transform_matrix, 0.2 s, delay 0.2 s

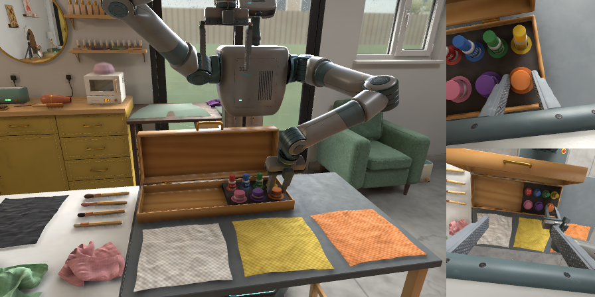R 405 -179 511, 0 0 -100, 0 100 0, 128. L 429 18 57, -43 0 -90, -1 100 0, 45. Base. Camera 1376 -341 600, -92 15 -36, 16 99 1
right matrix: -1.000 0.000 -0.002 0.405 0.000 1.000 0.001 -0.179 0.002 0.001 -1.000 0.511; gripper: 0.128
left matrix: -0.905 -0.009 -0.426 0.429 -0.009 1.000 -0.002 0.018 0.426 0.002 -0.905 0.057; gripper: 0.045
base: 0.000 0.000 0.000

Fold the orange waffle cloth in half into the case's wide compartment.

right matrix: -0.999 0.049 -0.003 0.415 0.049 0.999 0.002 -0.172 0.004 0.002 -1.000 0.502
left matrix: -0.905 -0.009 -0.426 0.429 -0.009 1.000 -0.003 0.017 0.426 0.002 -0.905 0.070
